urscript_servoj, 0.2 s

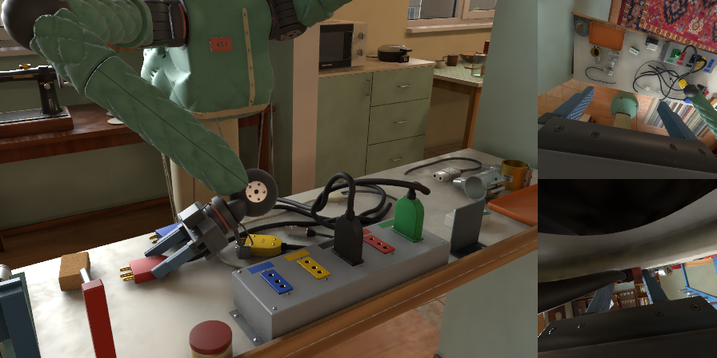R joints 101 40 -133 92 -116 107 149, 795 -492 899, -10 -88 -45, 99 -11 -1, 49. L joints 120 27 -96 69 -68 106 -136, 884 148 1426, 0 0 -100, 0 -100 0, 110. Torso joints 688. Camera 1478 -676 1338, -79 48 -39, 52 85 -1
servoj([1.7605, 0.7054, -2.3298, 1.6120, -2.0320, 1.8719, 2.6022]) # right
rq_move(141) # right
servoj([2.0992, 0.4696, -1.6760, 1.2052, -1.1803, 1.8572, -2.3736]) # left
rq_move(0) # left
set_torso([0.688])

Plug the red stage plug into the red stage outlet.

servoj([1.7852, 0.7143, -2.3244, 1.6297, -2.0284, 1.8920, 2.5920]) # right
rq_move(164) # right
servoj([2.0998, 0.4703, -1.6757, 1.2064, -1.1800, 1.8573, -2.3730]) # left
